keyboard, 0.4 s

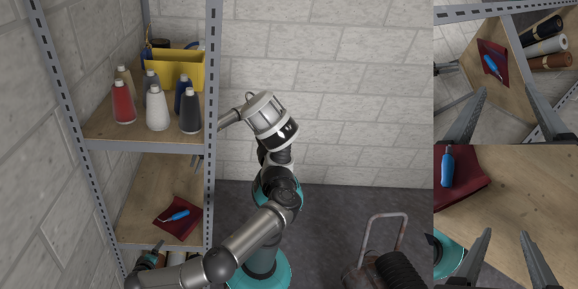R -81 954 1045, -28 95 -14, -45 -1 89, 48. L -184 950 569, 10 59 80, -30 79 -54, 64. Camera 1079, 2 61 80, 100 -4 0

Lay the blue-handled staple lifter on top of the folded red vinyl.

R> d1 w2
